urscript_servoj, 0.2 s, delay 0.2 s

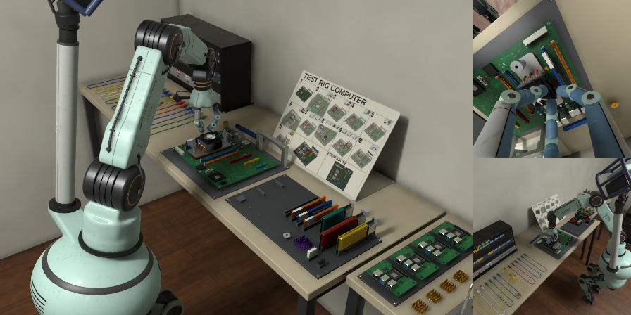R joints -36 23 90 -8 58 10, 417 298 89, 0 -1 -100, 87 50 0, 18, tips 0 -17 146, 14 9 146, -15 8 146. Torso joints 156. Base. Camera -385 -991 891, 50 69 -52, 81 -59 0
servoj([-0.6225, 0.3979, 1.5737, -0.1417, 1.0149, 0.1666])
rq_move(223)
set_thumb([0.000, -0.017, 0.146])
set_index([0.014, 0.009, 0.146])
set_middle([-0.015, 0.008, 0.146])
set_torso([0.156])
set_base([0.000, 0.000, 0.0000])

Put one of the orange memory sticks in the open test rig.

servoj([-0.4577, 0.2819, 1.7057, -0.1121, 0.9811, -0.0094])
rq_move(224)
set_index([0.015, 0.008, 0.146])
set_middle([-0.014, 0.008, 0.146])
set_base([0.000, 0.000, -0.0001])
